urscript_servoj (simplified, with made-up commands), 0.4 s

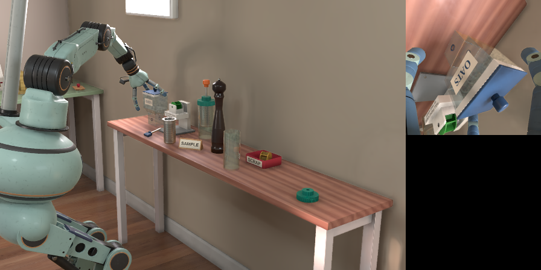R joints -44 62 44 -40 46 62, 600 486 136, 53 2 -85, 84 6 53, 142, tips 0 -80 147, 69 40 147, -69 40 147. Torso joints 163. Base. Camera -609 -1684 649, 55 79 -27, 82 -57 0
servoj([-0.7677, 1.0844, 0.7732, -0.6959, 0.8016, 1.0746])
rq_move(0)
set_thumb([0.000, -0.080, 0.147])
set_index([0.069, 0.040, 0.147])
set_middle([-0.069, 0.040, 0.147])
set_torso([0.163])
set_base([0.000, 0.000, 0.0000])

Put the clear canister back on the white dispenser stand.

servoj([-0.7671, 1.0884, 0.7684, -0.6980, 0.7985, 1.0753])
rq_move(18)
set_thumb([0.000, -0.081, 0.147])
set_index([0.058, 0.034, 0.149])
set_middle([-0.063, 0.036, 0.148])
set_base([0.000, 0.000, 0.0002])
